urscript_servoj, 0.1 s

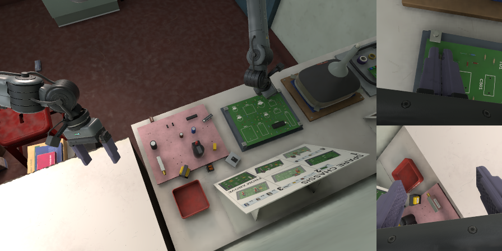R joints -12 65 -35 136 -7 -65 -62, 359 -272 271, 59 -5 -80, -56 -75 -36, 94. L joints 11 44 -51 78 -16 -74 -41, 390 459 55, 14 62 -77, 98 -22 0, 5. Torso joints 610. Base. Camera 697 -187 970, -37 24 -90, 55 84 0
servoj([-0.2046, 1.1404, -0.6119, 2.3727, -0.1244, -1.1320, -1.0857]) # right
rq_move(0) # right
servoj([0.2000, 0.7627, -0.8926, 1.3692, -0.2727, -1.2947, -0.7120]) # left
rq_move(241) # left
set_torso([0.610])
set_base([0.000, 0.000, 0.0000])

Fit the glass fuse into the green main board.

servoj([-0.2065, 1.1433, -0.6106, 2.3743, -0.1251, -1.1315, -1.0834]) # right
servoj([0.1996, 0.7588, -0.9020, 1.3593, -0.2660, -1.2828, -0.7105]) # left
rq_move(254) # left
set_base([0.000, 0.000, -0.0002])
